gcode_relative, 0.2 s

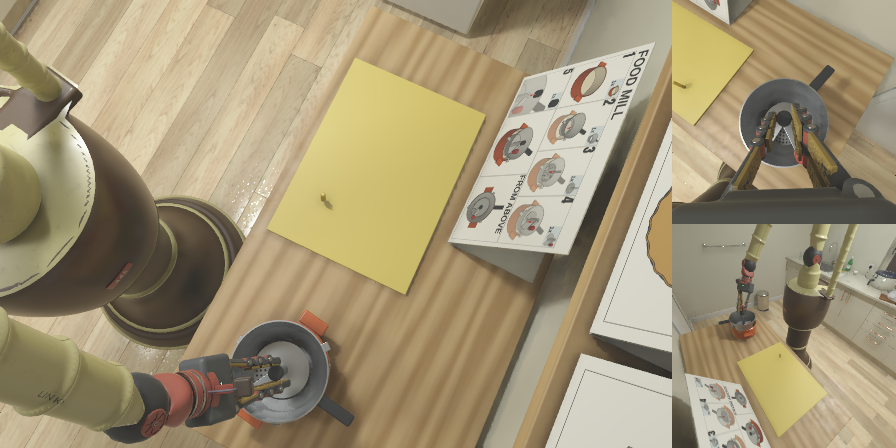R 547 42 1065, 35 37 -86, 73 -68 0, 24. Camera 597 149 1988, -12 17 -98, 80 60 0

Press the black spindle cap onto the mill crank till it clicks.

G91 G1 X-0.4 Y1.1 Z-5.4 A0.2 B0.2 C0.0 S0.4
